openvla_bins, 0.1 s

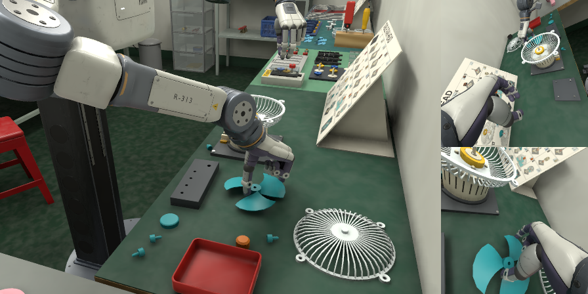R 96 77 770, -1 89 46, 86 -24 46, 52, tips 15 0 124, 15 91 125, 7 44 64, -10 41 58, -22 41 53. L 186 -280 1074, 0 88 47, -19 -47 86, 24, tips 15 -27 124, 24 -66 126, 7 -67 125, -10 -41 66, -21 -39 60. Base. Camera 459, 0 -88 -48

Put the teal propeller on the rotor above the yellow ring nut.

128 115 125 128 125 126 100 128 128 128 128 128 128 128 128 128 128 128 128 128 128 128 128 128 128 128 128 128 65 128 128 128 128 128 128 128 128 128 128 128 128 128 128 128 128 128 128
